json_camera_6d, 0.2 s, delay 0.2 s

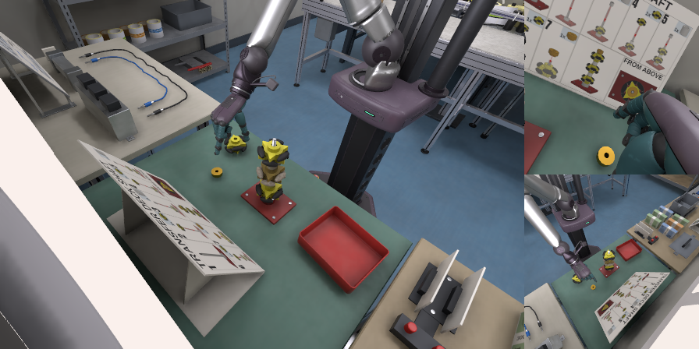R -88 -89 776, 4 81 58, -74 42 -53, 65, tips 15 -8 124, 15 100 125, 6 44 74, -10 40 66, -21 39 59. Camera 655, 4 -67 -74
{"arm": {"position": [-0.088, -0.089, 0.776], "rotation": [0.670, 0.411, -0.618, -0.741, 0.417, -0.526], "gripper": 0.065, "thumb": [0.015, -0.008, 0.124], "index": [0.015, 0.100, 0.125], "middle": [0.006, 0.044, 0.074], "ring": [-0.010, 0.040, 0.066], "little": [-0.021, 0.039, 0.059]}}

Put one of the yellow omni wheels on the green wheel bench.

{"arm": {"position": [-0.037, -0.125, 0.746], "rotation": [0.430, 0.345, -0.834, -0.901, 0.226, -0.371], "gripper": 0.065, "thumb": [0.015, -0.008, 0.124], "index": [0.015, 0.102, 0.125], "middle": [0.006, 0.044, 0.074], "ring": [-0.010, 0.040, 0.066], "little": [-0.021, 0.039, 0.059]}}
